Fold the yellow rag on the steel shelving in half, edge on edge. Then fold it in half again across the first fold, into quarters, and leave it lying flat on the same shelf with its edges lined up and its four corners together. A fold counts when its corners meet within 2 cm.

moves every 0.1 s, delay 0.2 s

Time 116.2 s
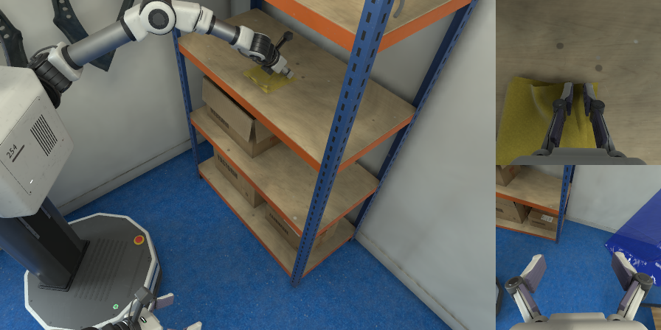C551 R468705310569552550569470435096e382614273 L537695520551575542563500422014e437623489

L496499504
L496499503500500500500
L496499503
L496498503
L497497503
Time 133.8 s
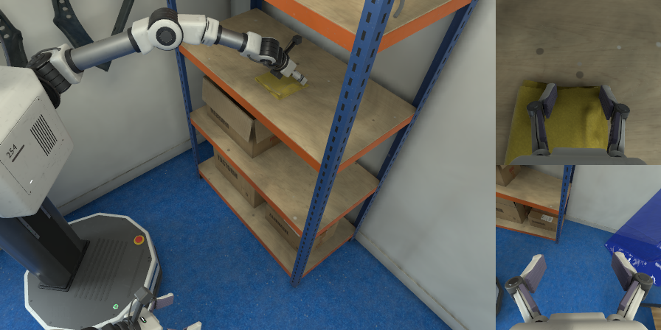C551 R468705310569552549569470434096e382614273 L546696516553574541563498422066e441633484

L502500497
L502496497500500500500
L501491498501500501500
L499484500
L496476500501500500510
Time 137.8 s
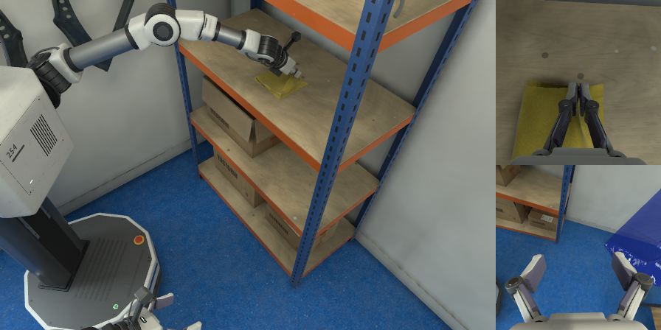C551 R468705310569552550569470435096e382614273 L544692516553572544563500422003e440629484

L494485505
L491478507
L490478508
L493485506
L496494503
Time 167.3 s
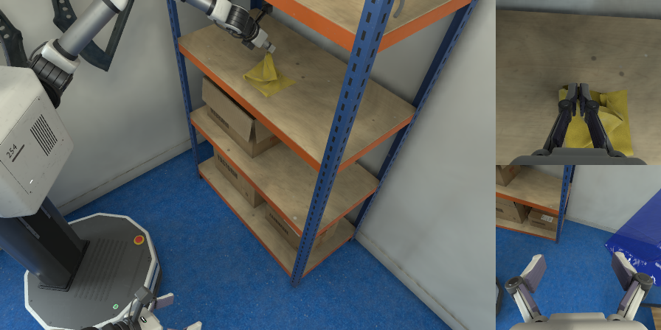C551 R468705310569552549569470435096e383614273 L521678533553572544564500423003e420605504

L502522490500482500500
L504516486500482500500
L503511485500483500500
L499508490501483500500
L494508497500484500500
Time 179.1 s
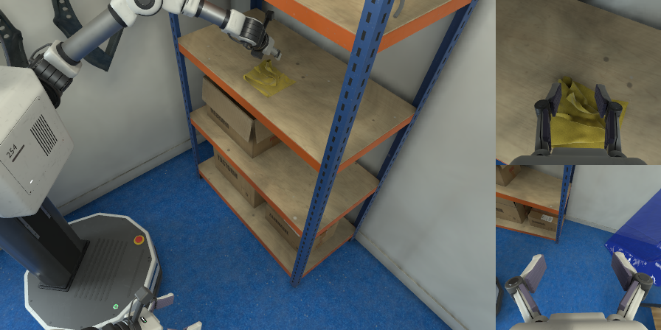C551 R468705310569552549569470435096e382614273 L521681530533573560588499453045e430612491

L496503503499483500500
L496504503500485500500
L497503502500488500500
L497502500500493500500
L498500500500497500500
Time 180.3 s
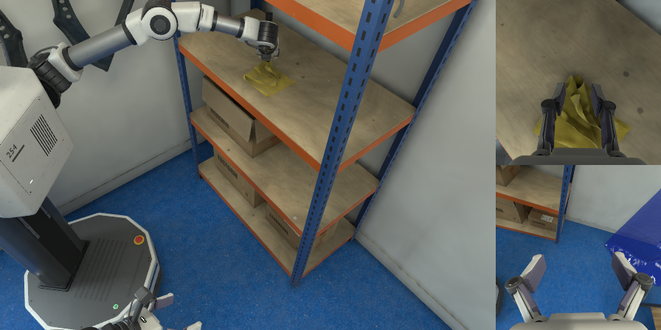C551 R468705310569552549569470435096e382614273 L520684531508574566599500488040e438625486

hold
hold
hold
L494502509500505500528
L489504516500510500540
L485505519500513500540
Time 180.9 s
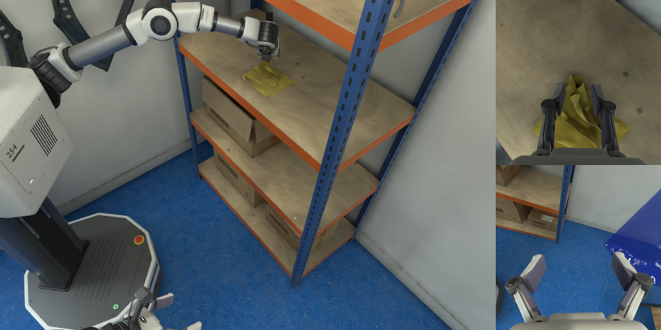C551 R468705310569552550569470435096e382614273 L520684532509574566599500487041e438626486

L485504518500513500529
L488503515500512500500
L491503512500509500500
L494502506500505500500
L497500503
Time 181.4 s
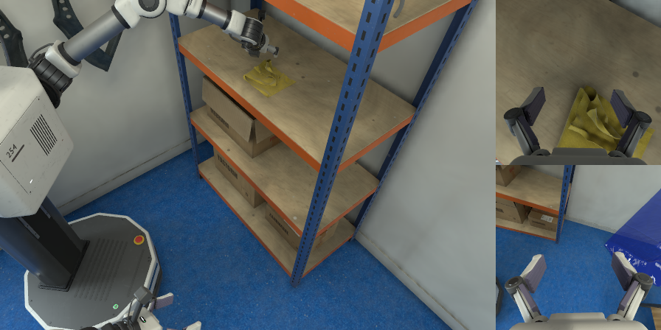C551 R468705310569552550569470435096e382614273 L514686540522574563594500467096e430615496

hold
hold
hold
hold
L501499494500506500478
L505498489500513499460
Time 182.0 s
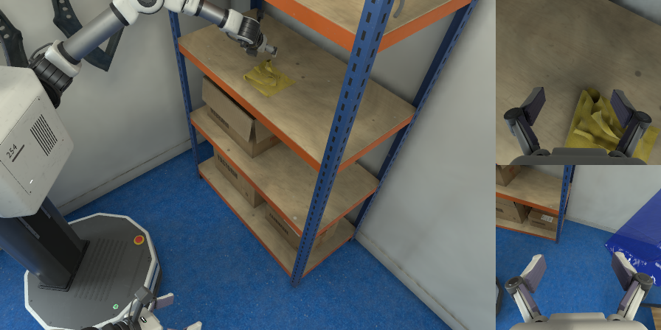C551 R468705310569552549569470435096e383614273 L513687541524574563593500464096e428614499

L506497486500517499460
L506497486500517499463
L506498486500517499500
L507499486501517499500
L505501489500514500500
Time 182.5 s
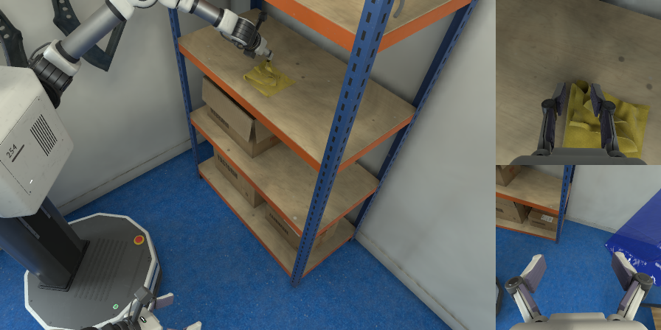C551 R468705310569552550569470435096e382614273 L516686536538574556583500444034e426610499

L503504492500511500500
L501509496
L499515499500503499500
L499512500
L499506500500500500466
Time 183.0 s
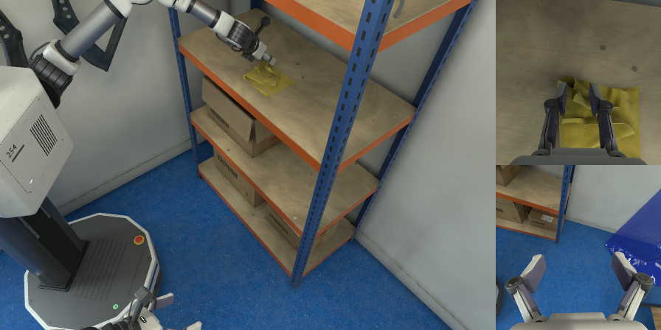C551 R468705310569552549569470435096e382614273 L519689531548573549571500430034e424609501

hold
L498497499
L500490499
L503482499500501500500
L508477497500504499500
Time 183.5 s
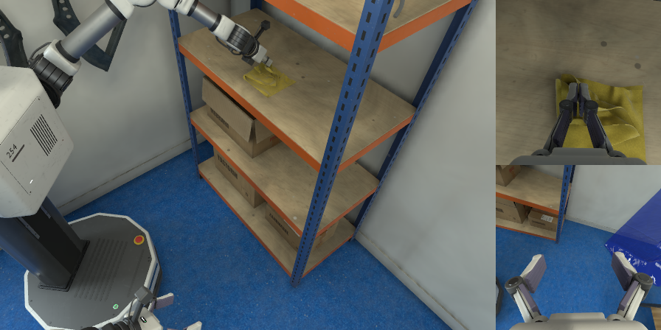C551 R468705310569552549569470435096e382614273 L519691531548573548571500429001e425610501

L510476495501507498500
L507484496
L502493498
L500499500500501500500
hold
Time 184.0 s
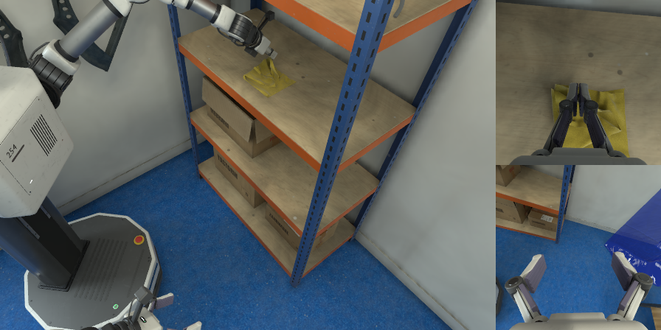C551 R468705310569552549569470435096e382614273 L523682529552572546566500425001e423607500

hold
hold
L507486495500504500500
L517473490500507500500
L523470485501508499500
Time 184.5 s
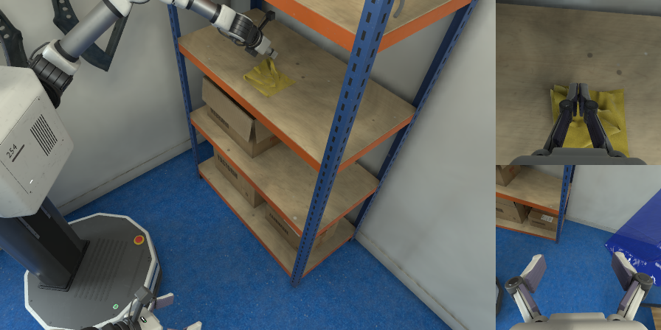C551 R468705310569552549569470435096e382614273 L523682529553572545565500424001e423607500

L524479483501508498500
L522491483501508498500
L518502484500508499500
L513514485501508498500
L509522486501508498500
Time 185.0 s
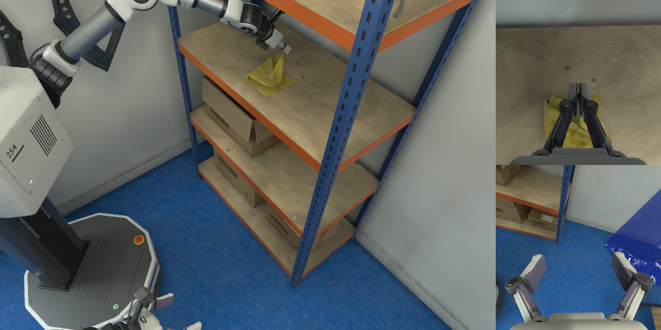C551 R468705310569552549569470434096e382614273 L535672522559571538554500416001e427609494

L507527487500508498500
L506529487500508499500
L505528488500507499500
L503526490500506498500
L502521493500504498500
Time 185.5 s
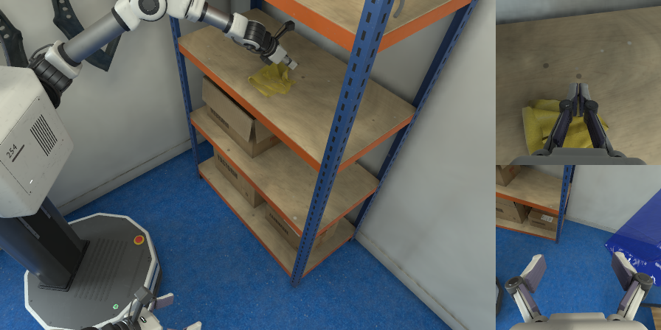C551 R468705310569552549569470435096e382614273 L540684515565569531543500410001e432615491

L500516495500503499500
L499508498
hold
hold
hold
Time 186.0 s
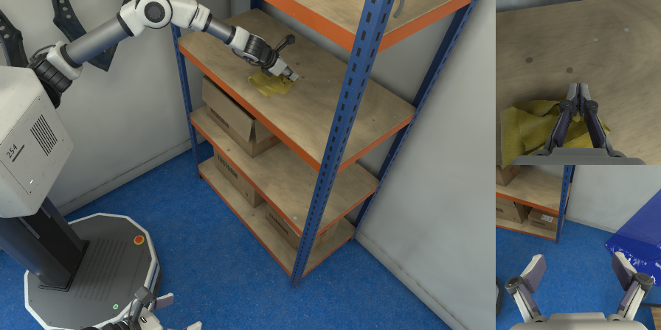C551 R468705310569552549569470435096e382614273 L542693512568568528538500407001e434619491

hold
hold
L497499499
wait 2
L498500500
hold
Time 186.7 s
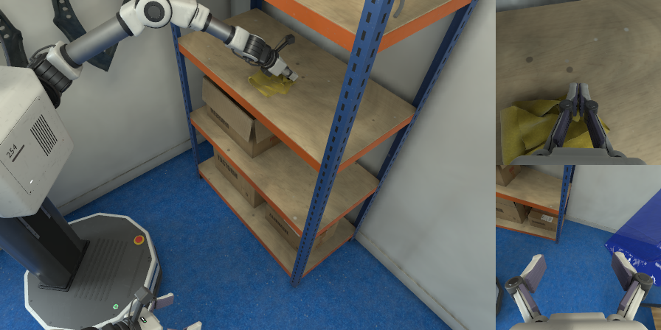C551 R468705310569552549569470435096e382614273 L542692512568568527538500407001e434619491

hold
L498501501500501500500
L498502501500501500520
L499501501
L498497500500499500539
L496489499500495500500
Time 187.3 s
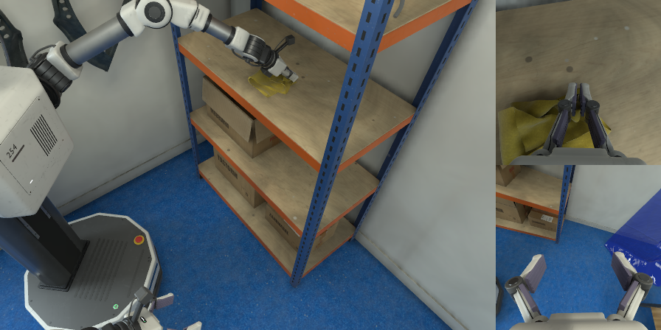C551 R468705310569552549569470435096e382614273 L542693512568568527537500407012e434620491

L492480497500491501540
L482473494499486502500
L472471490499484502540
L465472489500484501521
L466476489501487500500
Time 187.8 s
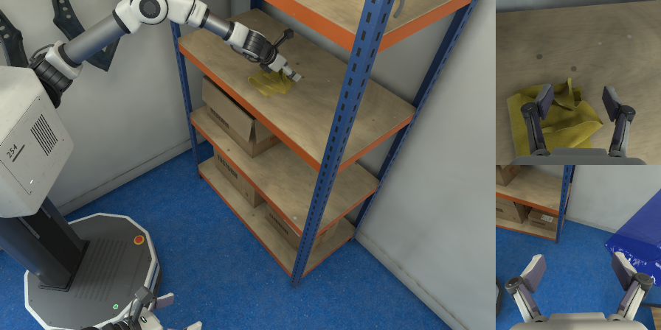C551 R468705310569552549569470435096e382614273 L538686511562570535550500413080e433615488

L476485494501491499500
hold
hold
hold
hold
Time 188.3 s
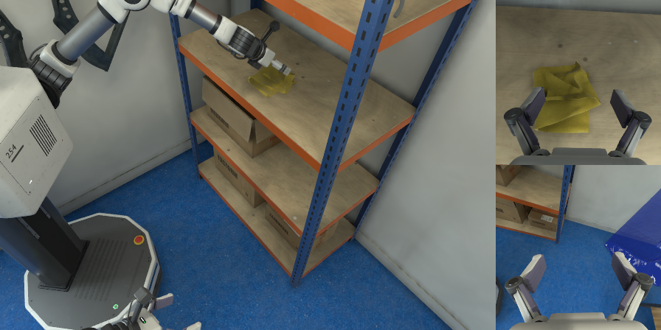C551 R468705310569552550569470434096e382614273 L527677507557569545563500422096e426603483

hold
L502504495500493502473
L507509490500486504460
L510514485500482505460
L510514485500482505460
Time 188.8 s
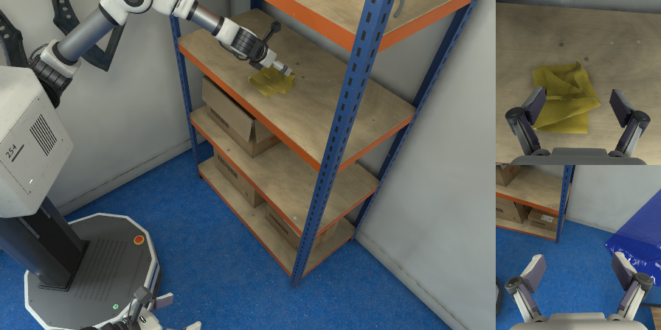C551 R468705310570552549569470434096e382614273 L528679506552570548567501426088e427604482

L508515486500482505465
L506515488500482504500
L504516492500485504500
L502515495501488503500
L500518499501493503500
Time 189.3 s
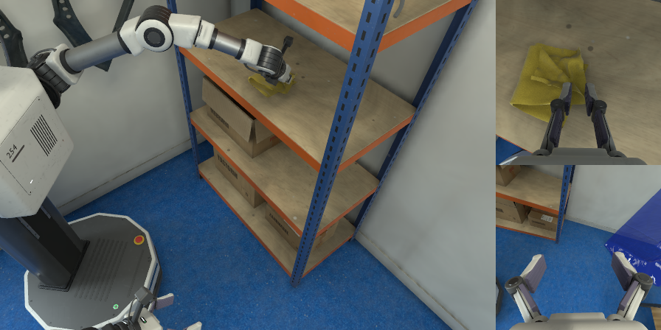C551 R468705310569552549569470434096e382614273 L533686499529574561586507450020e439623468

L498521500501497503500
L498517501501500503500
L498510501
L498504501501500501500
L497501501501500500500
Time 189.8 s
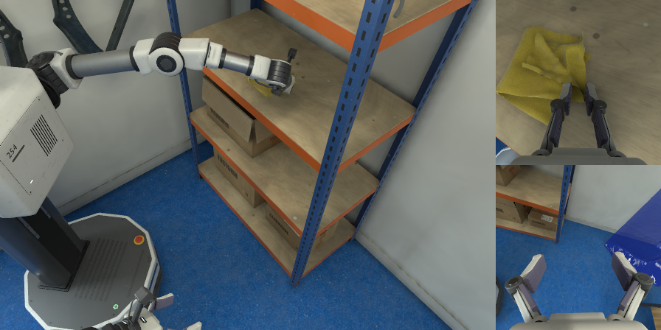C551 R468705310569552549569470434096e382614273 L534695498519574564590513458020e445640465

L496500502
L494500503500500499492
L493499504498500497500
L492499504497500495490
L493498503497500495494
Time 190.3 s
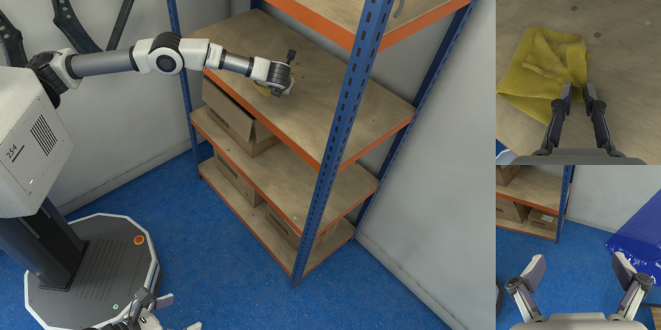C551 R468705310569552550569470434096e382614273 L533696498520574565590513458014e445640465

L495498501497500495495
L496498501497500495500
L496496502497501494500
L495489502498503496500
L495483501499505498500
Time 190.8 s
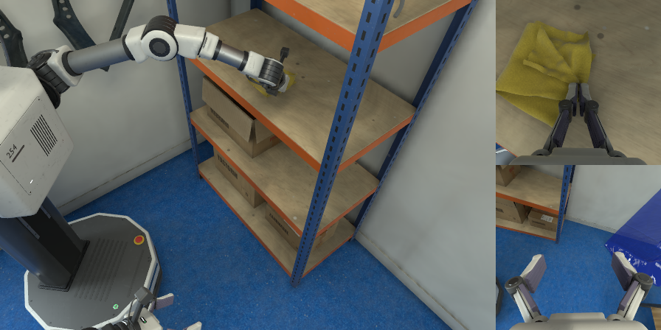C551 R468705310569552550569470435096e382614273 L531695499526575561590503457003e442629467

L495487500500504500500
L497494500
hold
hold
hold
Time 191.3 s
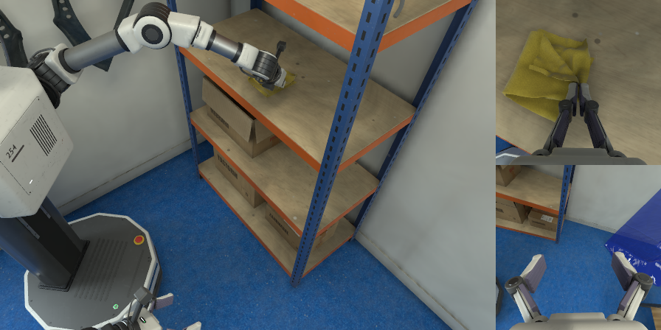C551 R468705310569552550569470434096e382614273 L530690499531574559588500453003e439621469

hold
L490497501500505499500
L482495500500510499500
L475494500499514499500
L472497499499516500500
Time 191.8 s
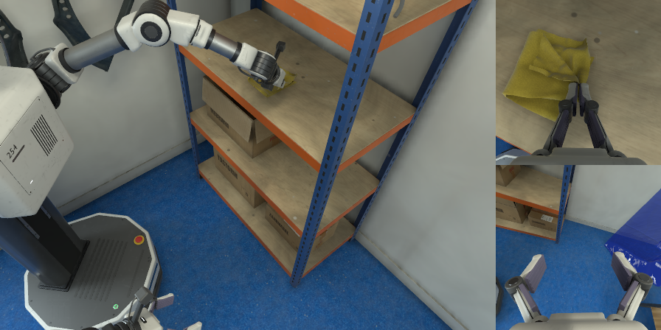C551 R468705310569552550569470435096e382614273 L528690499534574558586500449003e438620469

L472501500500518500500
L475504499500517501500
L482506499499513501500
L490507498499508501500
L498508499
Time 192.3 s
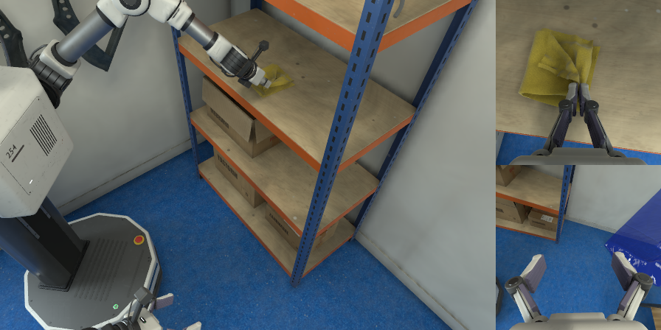C551 R468705310569552550569470435096e382614273 L516690498549574546569500427002e427603477

L502506499
L502503499
L500501500
hold
hold
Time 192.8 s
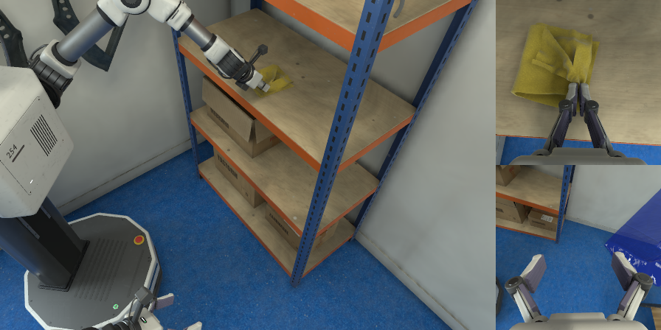C551 R468705310569552550569470435096e383614273 L516693497551575543565500424002e427603478

hold
hold
L500500501
hold
hold
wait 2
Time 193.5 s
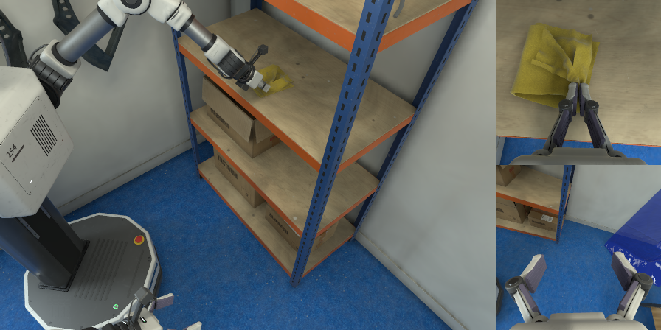C551 R468705310569552550569470435096e382614273 L516693497551575543565500424002e427603478

L496488503500502499500
L492478506501504499500
L487472508501506500500
L483475510500509500500
L482485510500511500500
L483496508500511500500
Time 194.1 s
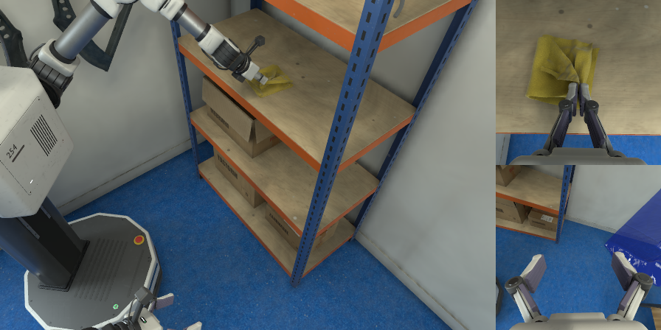C551 R468705310569552550569470435096e382614273 L513685499554574541560500420002e422598482

L491509502500509500500
L499519495500506500500
L504524491500503501500
L505522491
L503514495
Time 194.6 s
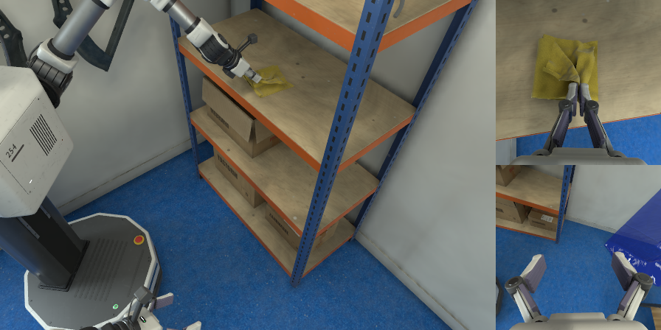C551 R468705310569552549569470435096e383614273 L508688500559574532547500412002e416595491

hold
hold
hold
hold
L498505500499501499500
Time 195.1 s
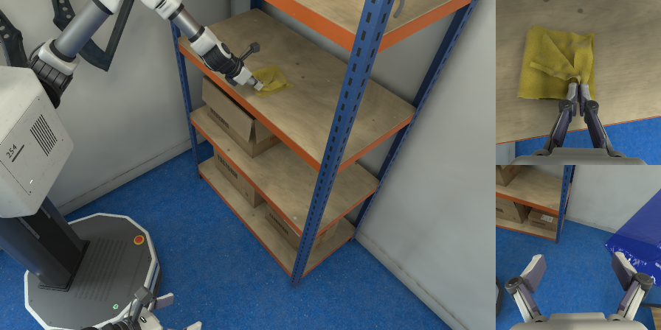C551 R468705310569552550569470435096e383614273 L510692498559574532547500412002e420598488

L497510499
L498508498498501499500
L500503497497500499509
L501500496
L501500496499500499511
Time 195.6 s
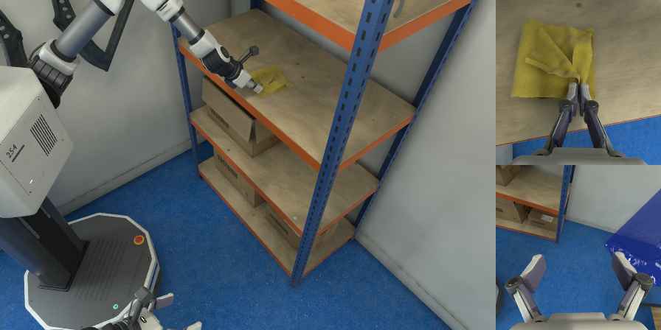C551 R468705310569552549569470435096e383614273 L510695497560574530546498411004e421599489

L502500496
L502500496500500500509
hold
L499499500
L498492500501500501500
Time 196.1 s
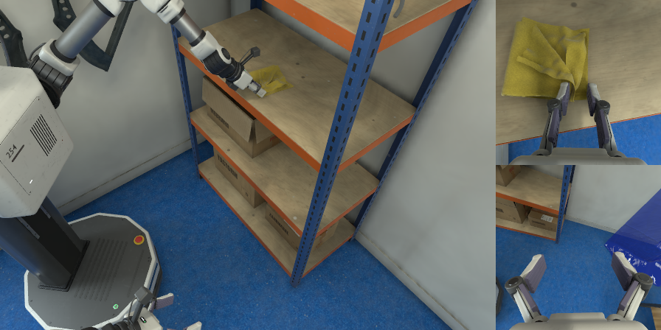C551 R468705310569552549569470434096e383614273 L511695495561574529546497411028e422599487

L501482502503500501532
L511471512503499499500
L521465523502498497540
L527468535502497496537
L527476539502496497500
